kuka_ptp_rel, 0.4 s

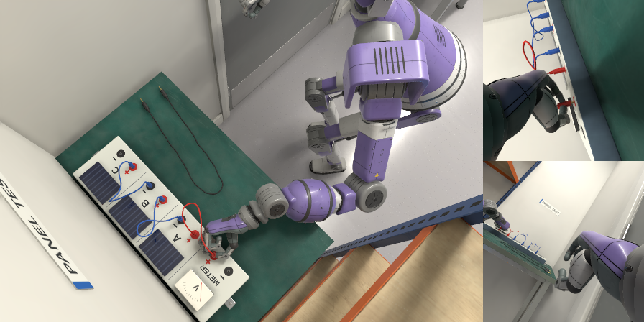R joints 8 67 -1 139 10 5 45, 418 -123 92, 55 61 -57, 38 42 82, 11, tips 18 29 106, 18 66 108, 6 44 74, -10 40 66. L joints 27 42 27 109 9 -48 -37, 503 601 64, 28 88 -39, -96 27 -8, 1, tips 17 -34 107, 19 -55 108, 7 -46 63, -10 -44 56. Torso joints 300. Base. Camera 417 655 1123, 1 -29 -96, -100 -1 -1

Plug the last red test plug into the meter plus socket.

R: PTP_REL {A1 0.06, A2 0.00, A3 -0.06, A4 -0.01, A5 0.00, A6 -0.02, A7 0.00}
R: GRIP(11.1)
L: PTP_REL {A1 -0.04, A2 -0.04, A3 -0.02, A4 -0.24, A5 -0.03, A6 0.29, A7 -0.01}
L: GRIP(0.0)
L: SET_thumb({thumb_x 1.4, thumb_y -8.7, thumb_z -8.0})
L: SET_index({index_x 2.6, index_y 7.5, index_z -7.8})
